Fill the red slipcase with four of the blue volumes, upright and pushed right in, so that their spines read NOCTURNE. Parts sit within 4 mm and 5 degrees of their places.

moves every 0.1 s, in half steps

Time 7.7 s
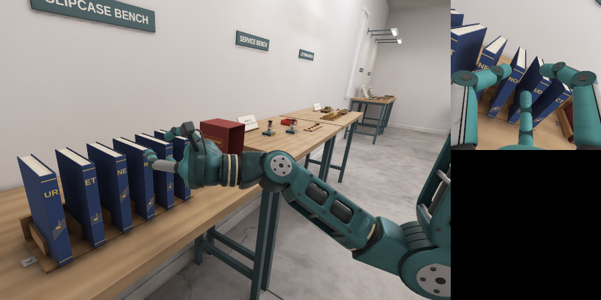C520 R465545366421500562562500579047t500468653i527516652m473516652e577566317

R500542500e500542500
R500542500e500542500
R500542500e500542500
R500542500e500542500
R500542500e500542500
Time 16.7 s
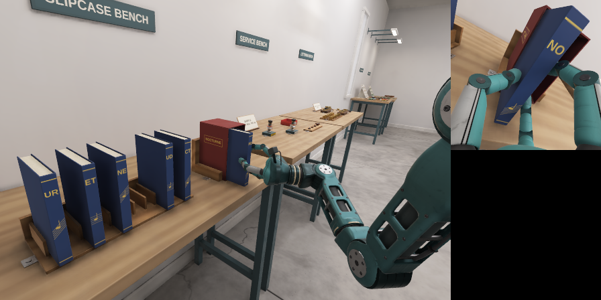C520 R515571429425498566567500575043t500484652i532518654m468518654e578590340

R463498526
R470498521
R480498515
R487498509
hold
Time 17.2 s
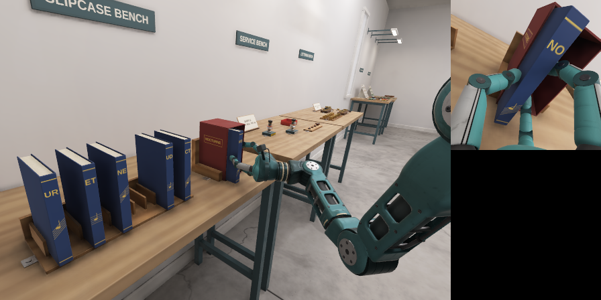C520 R509572434425498566566500575043t500484652i532518654m468518654e575588346

hold
hold
R500498500500500500500t500513494i499499500m501500500
R502498501t500500501i499500500
Rt500499500i501501500m499500500
Rt500499500i502501500m498501500
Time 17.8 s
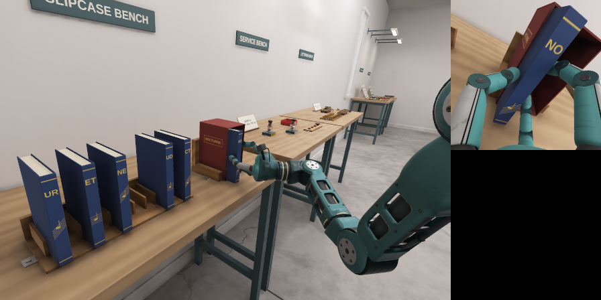C520 R509571434425498566566500575046t500481654i533519654m468519654e575588346

Rt500499499i502501500m498501500
Rt500499499i503502500m497501500
Rt500488499i507504499m493504499
Rt500475498i510506498m490506499
Rt500478500m491505499
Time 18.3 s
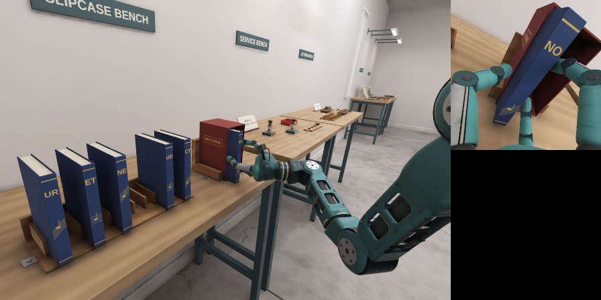C520 R509571434425497566566500575071t500463652i541524653m459524653e575588346

Rt500487500i504502499m496502499
Rt500497501i499500500m500500499
Ri497498500m503498500
Ri496498500m503498500
Ri496498500m504498500
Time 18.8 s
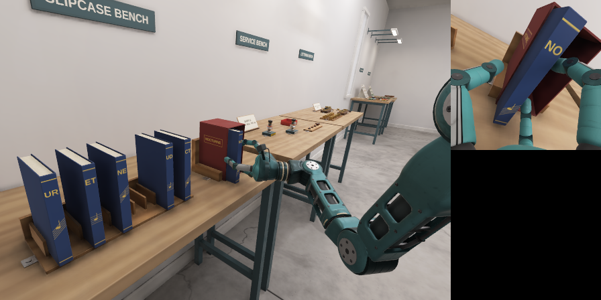C520 R509571434425497566566500575075t500456653i540523652m459523652e575588346

Ri497498500m503498500
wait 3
R502500501
hold
R509500495
R520500485500498500500
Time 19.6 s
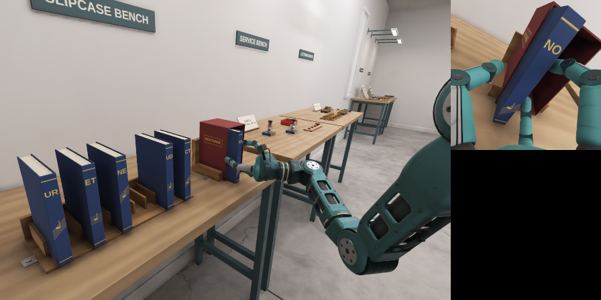C520 R510572434425497566566500575071t500456653i538522652m462522652e575588346

R530498475498496499500
R535498470499496497500
R526498473499494497500
R509500478499494497500
R494500481498494499500
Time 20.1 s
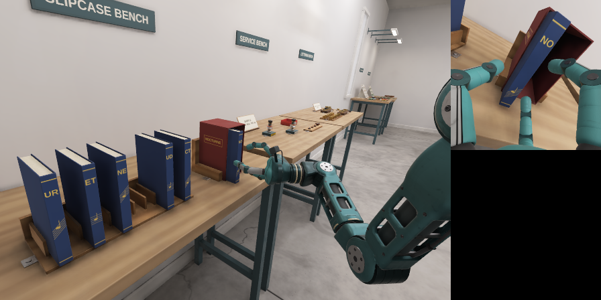C520 R517571427422500563563500578071t500456653i538522652m462522652e578589342

R485500481
R478500490
R473500505
R466500519
R460500532
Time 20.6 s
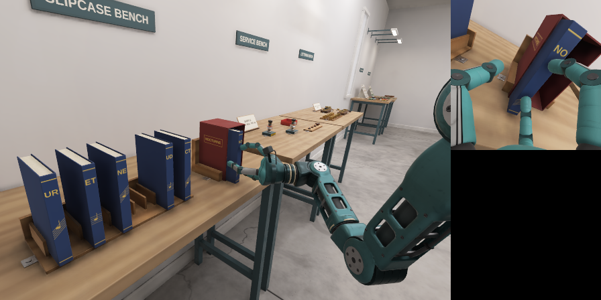C520 R510571427421500561561500579071t500456653i538522652m462522652e576589342

R460500532
R468500525
R480500513m501500500
hold
R497500501
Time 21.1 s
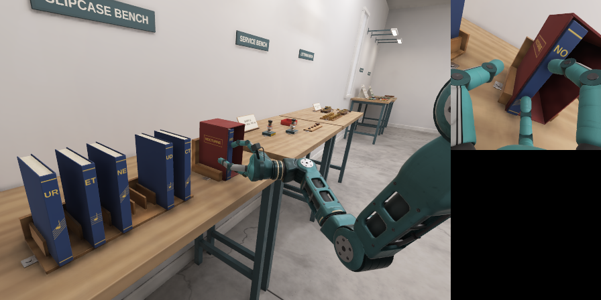C520 R504571432421500562562500579071t500456653i538522652m462522652e573587348

R499500502
hold
R508500493t500506499i495497500m505497500
R521500479t500512499i490494500m509495500
R529500454t500505499i495497499m505497499
R524498427t500515496i481489494m519489494
